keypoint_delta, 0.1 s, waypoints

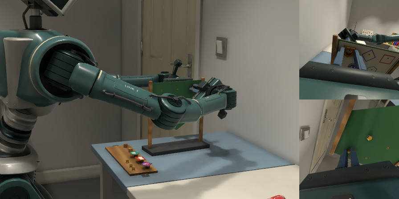R 173 289 1638, -43 0 90, -69 64 -33, 10. L 159 291 1666, 44 0 -90, -90 0 -44, 30. Base. Camera 522, 0 20 98, 100 -1 0

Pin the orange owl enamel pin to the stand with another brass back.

R496498505491508496505496502 L502498494525502513472502487 B500500500
